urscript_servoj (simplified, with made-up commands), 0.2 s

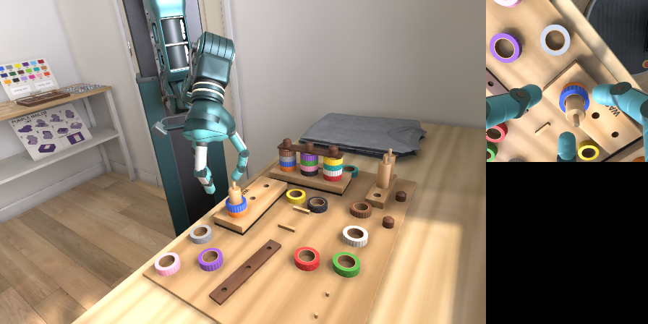R joints -14 -8 132 -29 -95 -141, 356 14 135, 0 0 -100, -82 58 0, 56, tips 0 -36 152, 31 18 152, -31 18 152. Torso joints 724. Base. Camera 893 -65 436, -87 22 -45, 29 95 -10
servoj([-0.2409, -0.1345, 2.3112, -0.5056, -1.6578, -2.4655])
rq_move(159)
set_thumb([0.000, -0.036, 0.152])
set_index([0.031, 0.018, 0.152])
set_middle([-0.031, 0.018, 0.152])
set_torso([0.724])
set_base([0.000, 0.000, 0.0000])

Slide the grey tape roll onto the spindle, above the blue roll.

servoj([-0.1427, -0.1500, 2.2141, -0.5027, -1.5580, -2.4128])
rq_move(158)
set_index([0.031, 0.019, 0.152])
set_base([0.000, 0.000, 0.0001])
